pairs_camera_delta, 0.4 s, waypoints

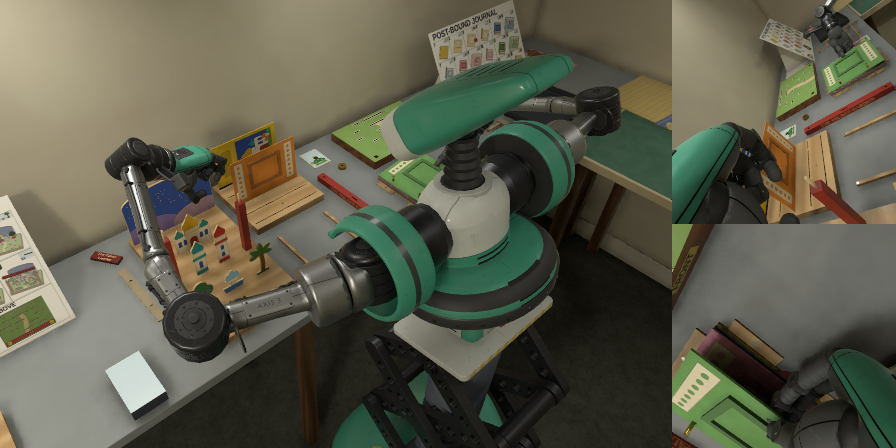R 291 -169 1561, -74 57 -36, 11 63 77, 0, tips 16 43 124, 24 54 125, 7 53 125, -10 43 55, -22 42 50. L -261 -74 1150, 16 56 82, -56 73 -39, 17, tips 17 -24 107, 17 -69 108, 6 -43 74, -10 -41 66, -21 -39 60. Base. Camera 992, 0 -73 -68

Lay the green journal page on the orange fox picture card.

R: position x=-2 y=+4 z=+1 rotation rx=+6.7 ry=+6.5 rz=-6.3 thumb thumb_x=+0 thumb_y=-2 thumb_z=+0 index index_x=+2 index_y=+2 index_z=+0 middle middle_x=+0 middle_y=+1 middle_z=+0 ring ring_x=+0 ring_y=+0 ring_z=+1 little little_x=+1 little_y=-1 little_z=+1 | L: position x=+0 y=+0 z=+0 grip=+1 index index_x=+0 index_y=+0 index_z=+0 middle middle_x=+0 middle_y=+0 middle_z=+0 ring ring_x=+0 ring_y=+0 ring_z=-1 little little_x=+0 little_y=+0 little_z=+0 | base forward=+0 left=+0 turn_left=+0.0
